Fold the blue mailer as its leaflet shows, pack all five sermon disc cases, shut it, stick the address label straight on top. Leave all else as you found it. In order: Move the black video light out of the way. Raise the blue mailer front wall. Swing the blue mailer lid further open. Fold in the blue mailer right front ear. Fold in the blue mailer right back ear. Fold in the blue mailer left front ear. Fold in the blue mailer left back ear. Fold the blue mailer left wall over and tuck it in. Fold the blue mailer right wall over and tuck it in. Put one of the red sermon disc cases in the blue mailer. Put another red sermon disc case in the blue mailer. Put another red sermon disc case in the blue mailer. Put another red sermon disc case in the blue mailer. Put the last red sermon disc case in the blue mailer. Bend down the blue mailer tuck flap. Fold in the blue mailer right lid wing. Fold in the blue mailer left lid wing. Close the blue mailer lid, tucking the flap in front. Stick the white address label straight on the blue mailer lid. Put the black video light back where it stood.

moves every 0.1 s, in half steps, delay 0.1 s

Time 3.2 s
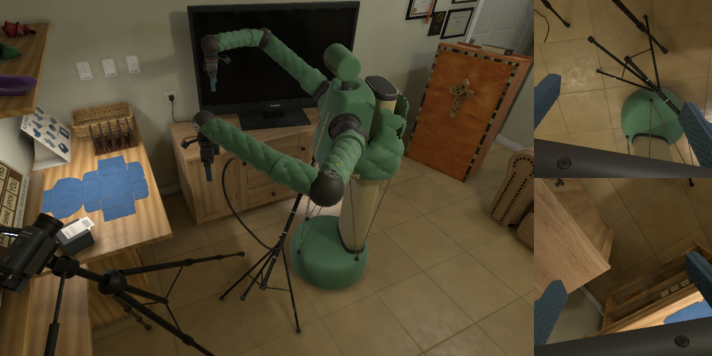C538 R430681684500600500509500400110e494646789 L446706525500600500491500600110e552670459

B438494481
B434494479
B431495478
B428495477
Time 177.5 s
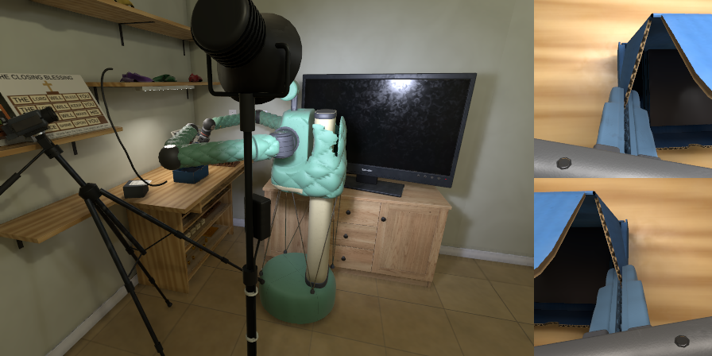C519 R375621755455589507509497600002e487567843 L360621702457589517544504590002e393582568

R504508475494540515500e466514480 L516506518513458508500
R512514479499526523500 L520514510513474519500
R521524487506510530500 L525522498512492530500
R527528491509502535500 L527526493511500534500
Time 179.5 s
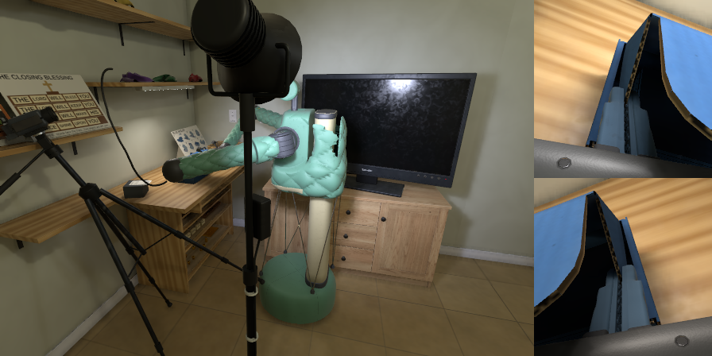C519 R383636748415545526533508594002e479558836 L371636704413545520519493598002e394599570

R503498501e494488496
R513490496502498499500e496482495
R530480490502500499495e499486496
R547472484e505490503
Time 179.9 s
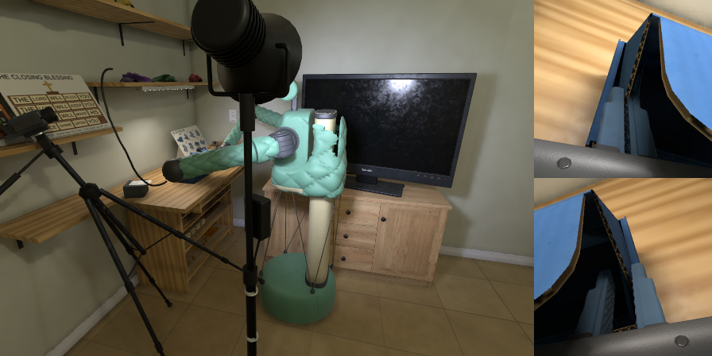C519 R384636748415545526532506594018e479555836 L371636704413545520519493598002e394599570

R555470482500500500494e508490504
R552460504504490486500e545466521
R542452543514476466500e597454546
R530444559520466453504e618448551
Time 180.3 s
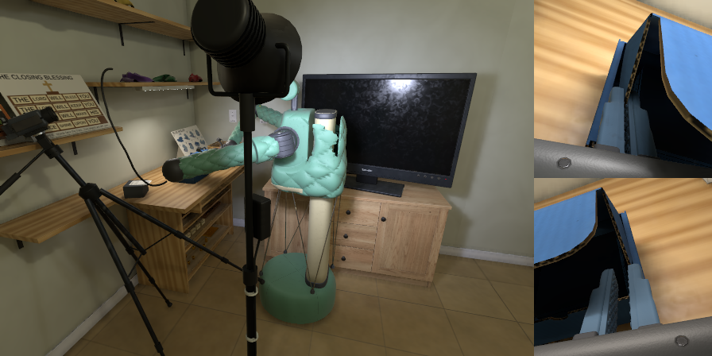C519 R394630747416548525530504595012e484551838 L371636704413545521519493598002e394599570

R514442548520458447500e595428527
R497442524517456444512
R484440509519456443500
R478444497519456443507
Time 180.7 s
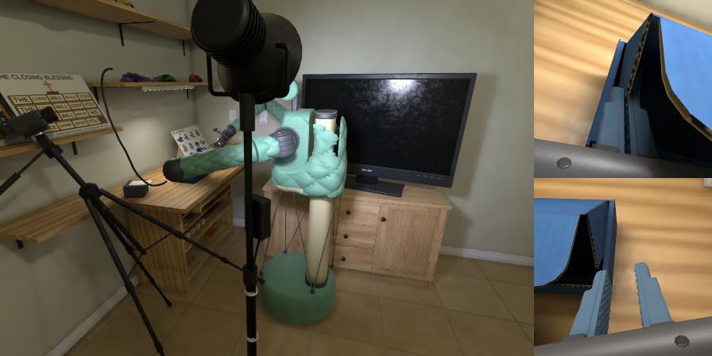C519 R397619756433573512500484599024e504536845 L371636704413545520519493598002e394599570

R478450490520456441500e453444454
R479456480519452443510e434482459
R477468461515442451500
R472480440510434461511
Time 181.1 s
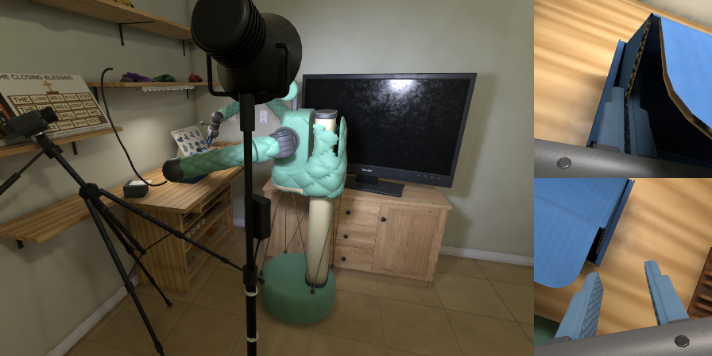C519 R392609755465593507461479590041e498523837 L371636704413545521520493598002e394599570

R470498415506430468500
R466510397505426471510e386514428
R466516391504426473500e382520419
R472520404503434478500e395528425 L501498497500500500516
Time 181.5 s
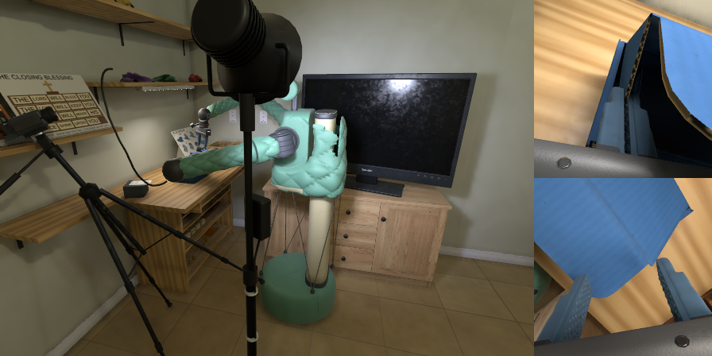C519 R385608739488599501419490558062e480523825 L371636704413545521519493598002e394599570

R484534438501456485500 L501498497500502500500
R494538468501478491500 L508496497
R501524491499494498500 L525486494
R504504499499498503503 L544474492498500501496
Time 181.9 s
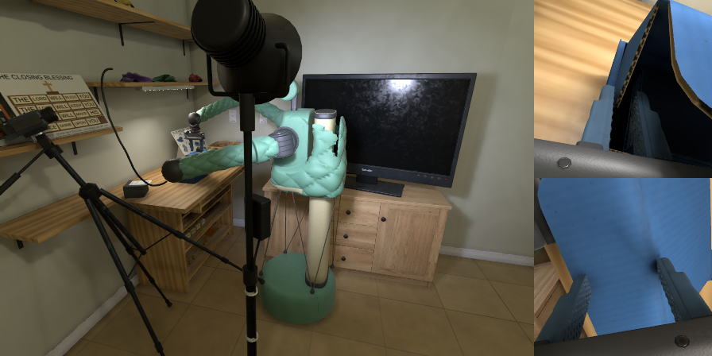C519 R381615725501600500404501527062e465527814 L371637704414545521520493598018e394598570

L553468489e497490503
L548468480500502494494e503486489
L521468449499504471500e518474435
L488470426498506450505e534464394
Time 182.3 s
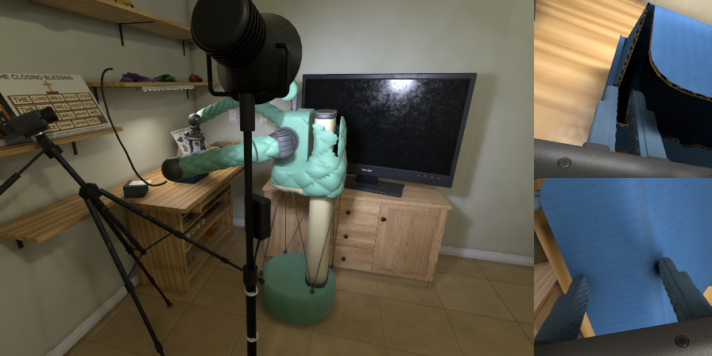C519 R381616725500600500403500526065e465528815 L380631701414547522521493598012e394596568

L456478430499510439500e539460396
R501498497 L434490454499512439513e530466425
L418498476500512443500e516476461
L412502495501514445508
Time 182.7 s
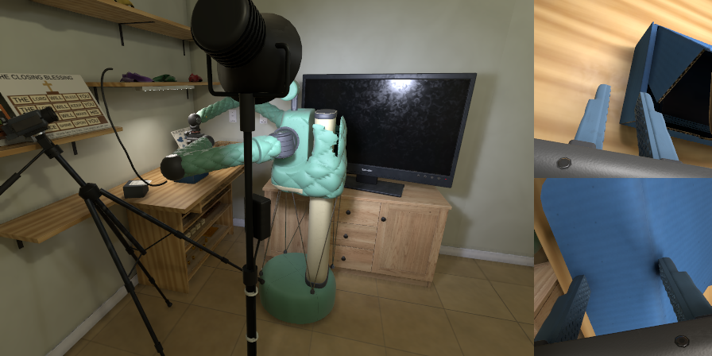C519 R381616725500600500404500526065e465528815 L373628688440576525523486596025e401588549

L409506505501514445500
L411508513499514448511
L417512523501514453500
L417514536503514459510
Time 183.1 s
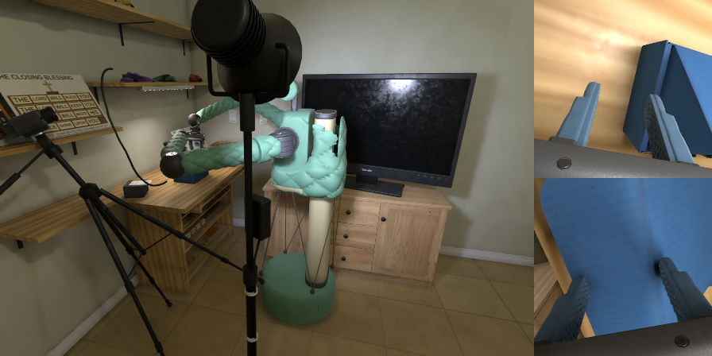C519 R381616725500600500404500526065e465528815 L354629688476593529525477594044e400587551

L422518543503512463500e464520596
L427520552503510463513
L439522564503510463500
L459530575501510466504
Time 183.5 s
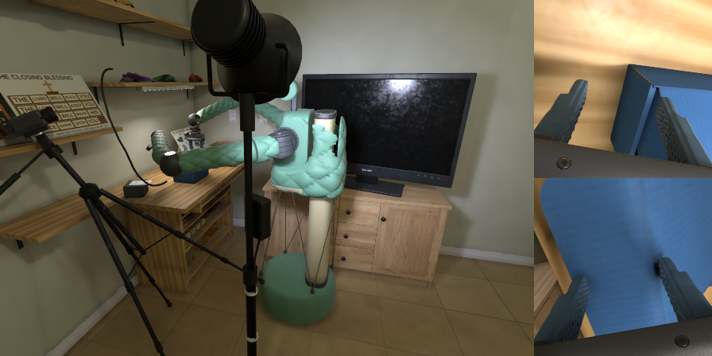C519 R381616725500600500404500526065e465528815 L336633697507594532525467591067e394590568

L490536585501508478500
L519538589499504490504e488526603
L539538586498502494500e492522589
L550536580497502497500
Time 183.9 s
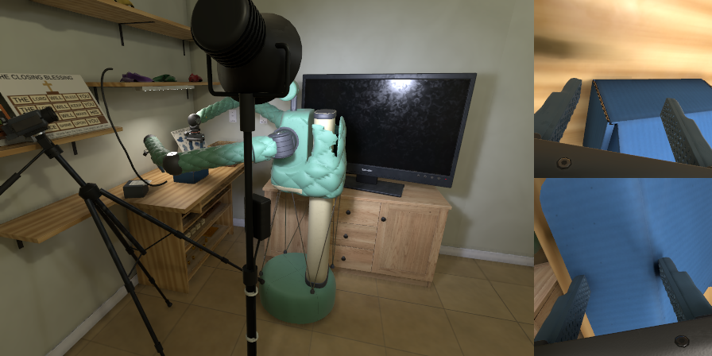C519 R381616725500600500404500526065e465528815 L332641714527591532524462589075e389596591

L560546573499502496500
L555540558
L532524527
L511504507500500500503
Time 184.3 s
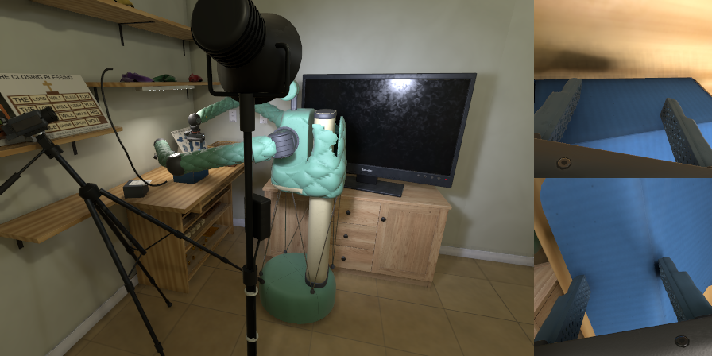C519 R381616725500600500404500526065e465527815 L343650729530591530524462589075e389601601

hold
hold
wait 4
L504494499
hold
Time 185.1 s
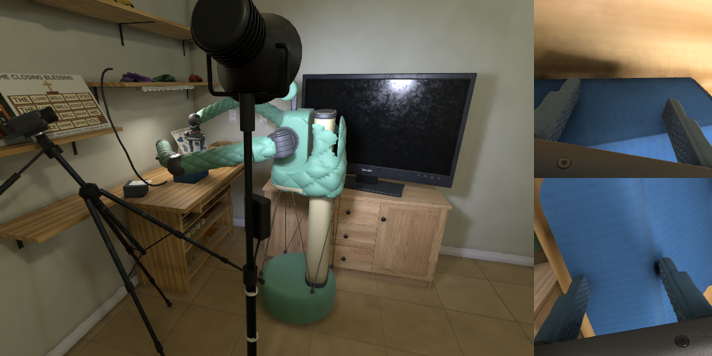C519 R381616725500600500404500526065e465527815 L344651730530591530524462589078e389601602

hold
hold
R500504500502500499500 L502498499
R496512501 L503500501
